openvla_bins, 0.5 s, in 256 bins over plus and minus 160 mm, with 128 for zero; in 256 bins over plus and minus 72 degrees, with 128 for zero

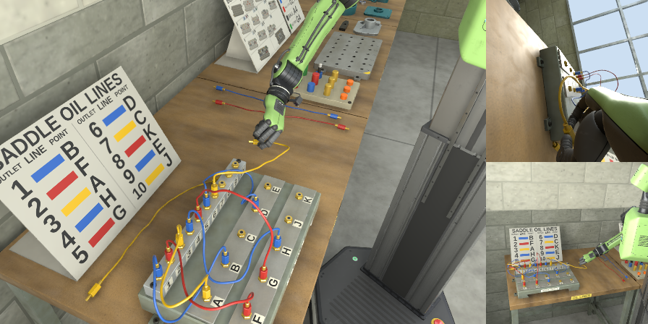R 34 -46 1028, -64 73 26, 21 49 -85, 2, tips 18 34 106, 19 58 107, 7 44 64, -10 43 57. Base. Camera 706, 3 -76 -65

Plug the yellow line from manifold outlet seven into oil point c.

129 86 87 112 145 81 0 129 134 124 129 123 124 128 129 127 128 128 128 128 128 128
